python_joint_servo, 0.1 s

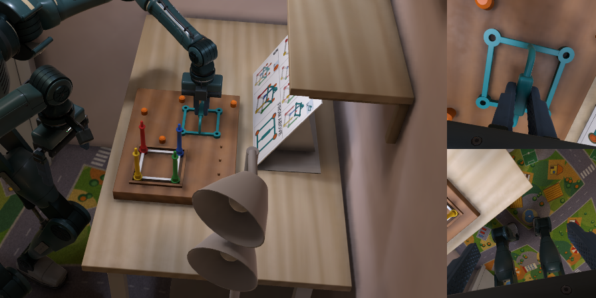R joints 113 25 -90 98 -68 97 -105, 412 -60 316, 0 0 -100, 0 -100 0, 110. L joints 98 69 -114 88 93 -74 133, 458 445 85, 0 1 -100, 91 42 0, 15. Torso joints 333. Base. Camera 1065 -677 1262, -29 63 -72, 88 47 5
right.servo_j([1.974, 0.435, -1.566, 1.716, -1.182, 1.687, -1.837])
right.gripper.move(0.110)
left.servo_j([1.712, 1.205, -1.993, 1.535, 1.626, -1.287, 2.322])
left.gripper.move(0.015)
torso.move(0.333)
base.move(0.000, 0.000, 0.000)

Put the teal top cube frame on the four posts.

left.servo_j([1.721, 1.208, -1.988, 1.538, 1.628, -1.301, 2.321])
left.gripper.move(0.000)
